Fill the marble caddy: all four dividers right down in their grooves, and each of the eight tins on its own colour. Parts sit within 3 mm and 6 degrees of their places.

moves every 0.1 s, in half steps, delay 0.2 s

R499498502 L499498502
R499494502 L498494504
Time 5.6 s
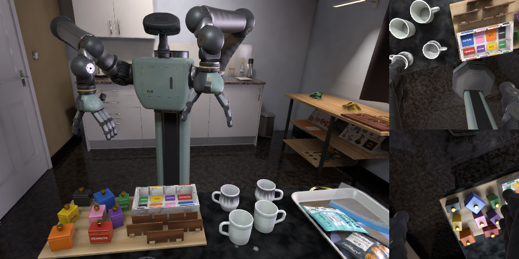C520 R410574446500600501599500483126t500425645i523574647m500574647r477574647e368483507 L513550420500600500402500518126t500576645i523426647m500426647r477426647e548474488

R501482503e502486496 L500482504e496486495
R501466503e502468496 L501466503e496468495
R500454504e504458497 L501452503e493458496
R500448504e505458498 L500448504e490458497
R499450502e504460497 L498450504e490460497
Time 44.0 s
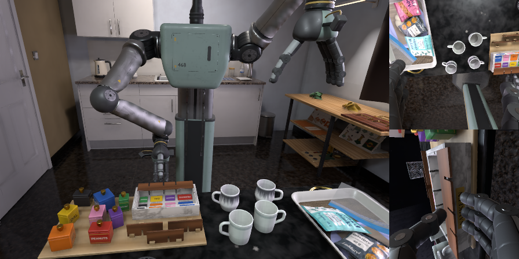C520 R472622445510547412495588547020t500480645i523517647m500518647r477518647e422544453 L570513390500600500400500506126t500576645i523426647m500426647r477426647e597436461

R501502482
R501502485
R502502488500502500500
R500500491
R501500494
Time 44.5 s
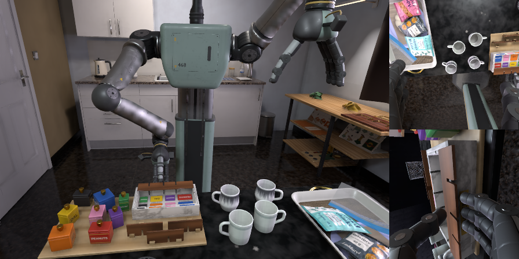C520 R472623441510547412495588547020t500480645i523517647m500518647r477518647e424542451 L570513390500600500400500506126t500576645i523426647m500426647r477426647e597436461

hold
hold
R499498502t500502500i500497500m500498500r500497500
Rt500505500i500494500m500494500r500494500
Rt500505500i500494500
Rt500505500i500494500m500494500r500494500
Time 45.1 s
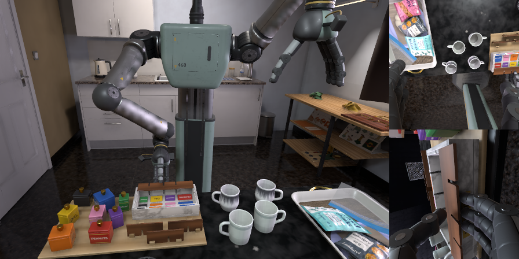C520 R473623439510547412495588547017t500482645i523515647m500516647r477515647e425541450 L570513390500600500400500506126t500576645i523426647m500426647r477426647e597436461

Rt500505500i500493499m500494499r500494499
Rt500505500i500493499m500494499r500494499
Rt500505500i500494500m500494500r500494500
Rt500501500i500499500
Rt500505498i500498499m500499499r500498499
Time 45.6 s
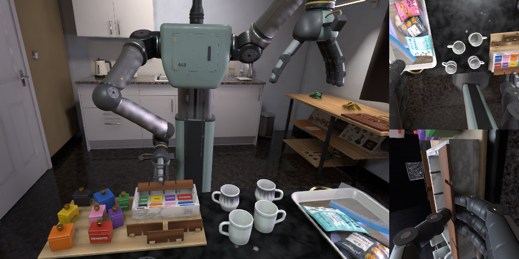C520 R473623439510547412495588547003t500488645i523507647m500508647r477507647e425541450 L570513390500600500400500506126t500576645i523426647m500426647r477426647e597436461

Rt500511494i500495497m500497497r500496497
Rt500516492i500492496m500495496r500494496
R499498502m500494497
R499496502r500493497
R498494504m500494498
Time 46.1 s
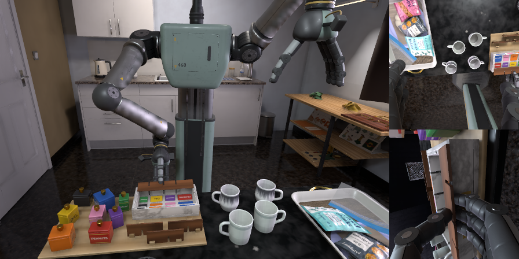C520 R473623439510547412495588547000t500489644i523506646m500507646r477507646e425541450 L570513390500600500400500506126t500576645i523426647m500426647r477426647e597436461

R499492502
R499488502
R500484500
R500480496
R500476491
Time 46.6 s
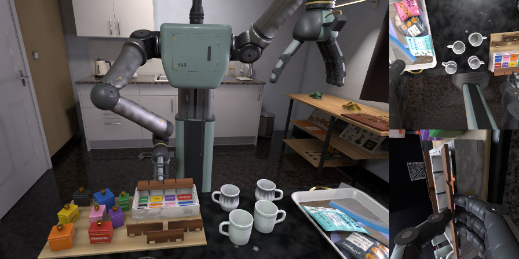C520 R472621439510547412495588547000t500489644i523506646m500506646r477506646e423540450 L570513390500600500400500506126t500576645i523426647m500426647r477426647e597436461

R501476489
R500478487
R500480487
R502484488
hold
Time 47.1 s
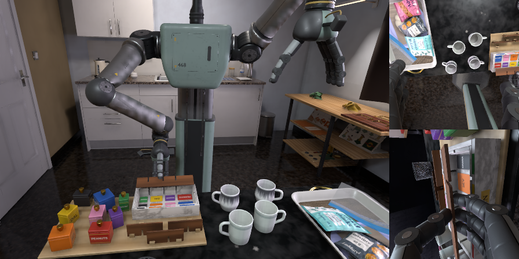C520 R473615436510547412495588547000t500489644i523506646m500506646r477506646e420536449 L570513390500600500400500506126t500576645i523426647m500426647r477426647e597436461

R500498500
hold
hold
R499498502502500501500
R500496500506500501500
R499492497515500501500
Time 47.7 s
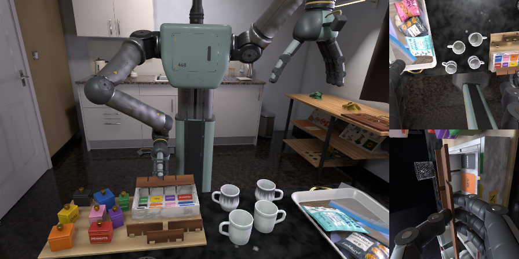C520 R473614434509548413495588547000t500489644i523506646m500506646r477506646e420535448 L570513390500600500400500506126t500576645i523426647m500426647r477426647e597436461

R501490494521500502500
R503488490526502503500e519432465
R506488489530502503500e556394446
R503488490532500504500e604344438
R499488490533502506500e594336456
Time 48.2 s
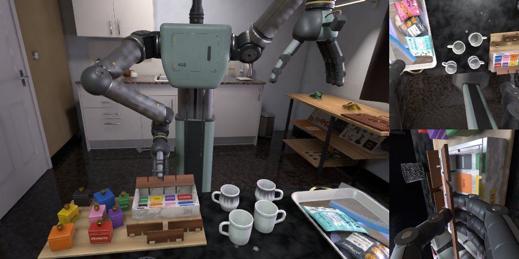C520 R473613432508565424493576564000t500489644i523506646m500506646r477506646e424519441 L570513390500600500400500506126t500576645i523426647m500426647r477426647e597436461

R498486487537502507500e521362486
R501488489543502505500e452408508
R502490488546500504500e423452517
R502490483547500505500e421482521
R501494482547500505500e439504517
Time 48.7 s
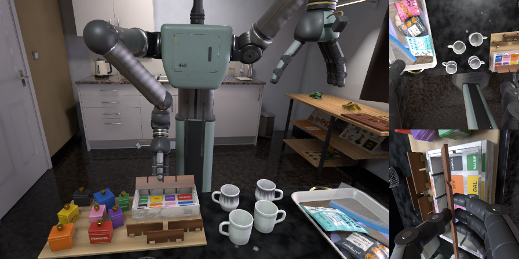C520 R474611429503588452490548587000t500489644i523506646m500506646r477506646e426490438 L570513390499600500400500506126t500576645i523426647m500426647r477426647e597436461

R501496482547502505500e457518513
R501498485547502505500e473530508
R502498488543500505500e501524498
R500500487540500506500
R501500489537502504500
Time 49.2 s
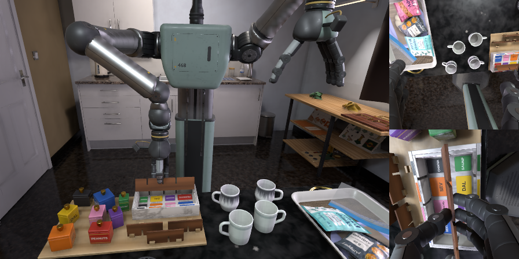C520 R474610425498600493489507599000t500489644i523506646m500506646r477506646e416494440 L570513390500600500400500506126t500576645i523426647m500426647r477426647e597436461

R502498492530502503500
R501500494525500504500
R500502496519500503500
R499500497513500500500
R498498499506500501500
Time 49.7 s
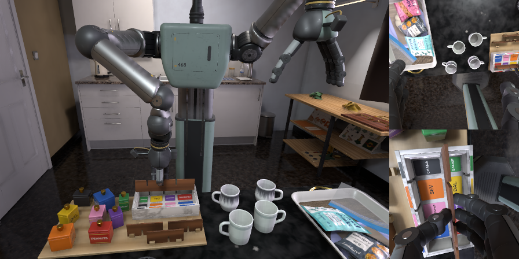C520 R475610422495598520490479597000t500489644i523506646m500506646r477506646e425496438 L570513390500600500400500506126t500576645i523426647m500426647r477426647e597436461

R499498502502500501500
hold
hold
hold
R497502501499500497500
R497506501496502495500
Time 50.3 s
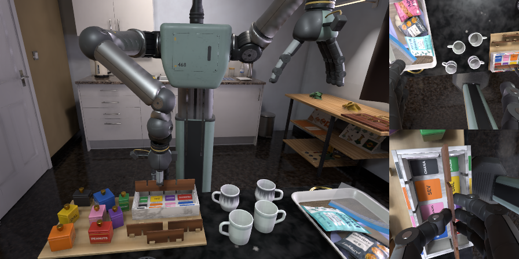C520 R475610422494597524490476597000t500489644i523506646m500506646r477506646e427496437 L570513390500600500400500506126t500576645i523426647m500426647r477426647e597436461

R496508503494502494500
R498506504
R498506504499500502500
R501506503
R502506501499500502500
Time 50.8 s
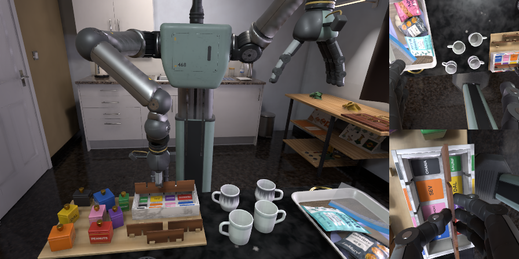C520 R474612422497598521491479597000t500489644i523506646m500506646r477506646e424498438 L570513390500600500400500506126t500576645i523426647m500426647r477426647e597436461

R502504501498500504500
R503504504
R503504504499500502500
R501504503
R499504502501500498500
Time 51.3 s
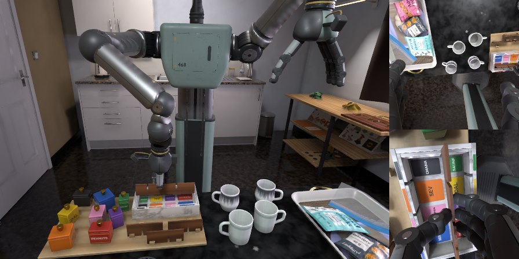C520 R475614422494598521491479597000t500489644i523506646m500506646r477506646e427499437 L570513390500600500400500506126t500576645i523426647m500426647r477426647e597436461

R497506501500500496500
R495508502500500496500
R496508503500500496500
R498508504
R499510502
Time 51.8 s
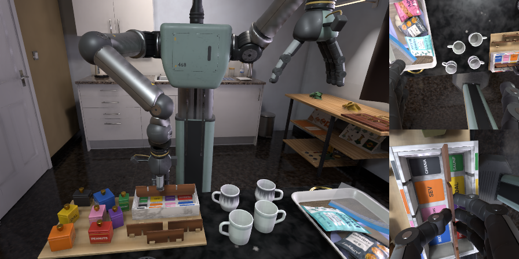C520 R475616422497598521491479597000t500489644i523506646m500506646r477506646e425500438 L570513390500600500400500506126t500576645i523426647m500426647r477426647e597436461

R499510502
R499508502t500513494r500492496
R499508502
R499510502
R499510502
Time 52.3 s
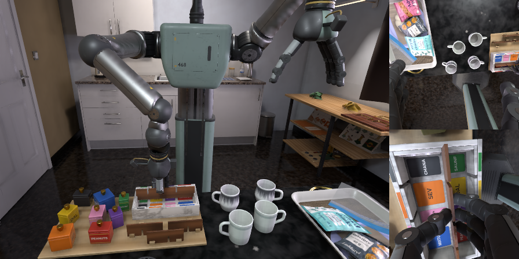C520 R475619422497598521490479597000t500489644i523506646m500506646r477506646e426502438 L570513390500600500400500506126t500576645i523426647m500426647r477426647e597436461

R498510504
R498508504
R499508502
R499510502
hold
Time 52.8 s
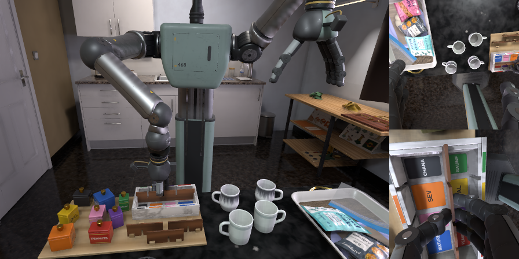C520 R475622422497598521491479597000t500489644i523506646m500506646r477506646e426504438 L570513390500600500400500506126t500576645i523426647m500426647r477426647e597436461

R499502502
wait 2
Rt500510496i500495498m500496498r500494498
R499498502t500503498i500498499m500499499r500498499
Rt500499500i500501500m500501500r500501500
hold
R498496504t500499500i500501500m500501500r500501500
R499494502t500499500i500501500m500501500r500501500
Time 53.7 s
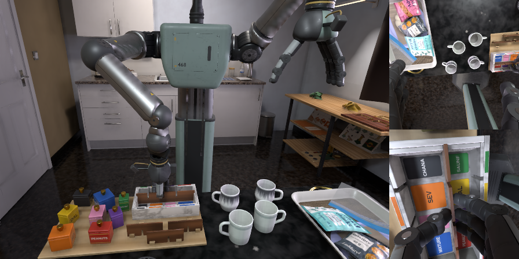C520 R475623422497598521490479597002t500488644i523507646m500507646r477508646e427505438 L570513390500600500400500506126t500576645i523426647m500426647r477426647e597436461

R498486495t500497500i500503500m500503500r500503500
R494476486498500499500t500494500i500507500m500506500r500506500
R489468465494498499500t500495500i500507500m500506500r500506500
R487470448492498498500t500498500i500506500m500505500r500505500
R484480437491498500500i500503500r500503500
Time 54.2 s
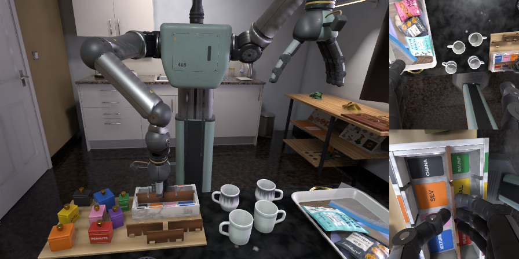C520 R474619420498598520490480598010t500484645i523512646m500512646r477512646e426502438 L570513390500600500400500506126t500576645i523426647m500426647r477426647e597436461

R482492429489498499500i500501500e519490494
R481498430489498499500
R482498436489498499500
R488498455494498499500
R491500470496498500500e512514499
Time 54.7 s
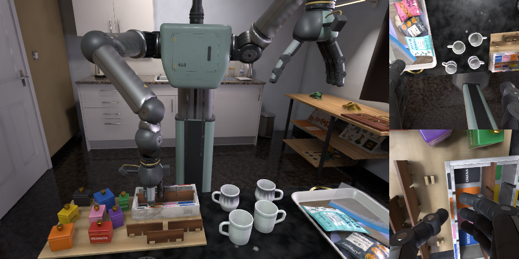C520 R470616401499599511488489599015t500483645i523516647m500516646r477516646e429499437 L570513390500600500400500506126t500576645i523426647m500426647r477426647e597436461

R494500486
hold
R499498502498500499500
hold
hold
